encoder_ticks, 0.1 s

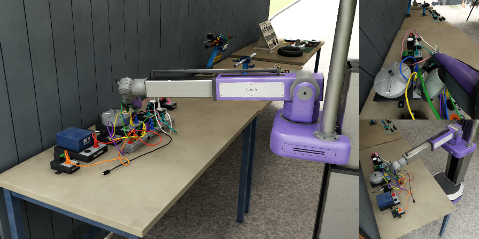R joints -3 85 276 -45 -78 144, 876 -109 143, 58 -21 -78, -49 -86 -13, 0, tips 17 37 104, 18 61 105, 7 32 69, -8 29 63, -17 31 56. Torso joints 693. Base. Camera 87 1556 805, 27 -89 -37, -95 -30 1
2018,3015,276,1535,1157,3692,0,17,37,104,18,61,105,7,32,69,-8,29,63,-17,31,56,693,0,0,2048

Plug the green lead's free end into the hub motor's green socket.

2016,2996,280,1527,1169,3723,0,19,46,99,21,49,98,7,33,70,-9,29,63,-16,31,57,693,0,0,2048
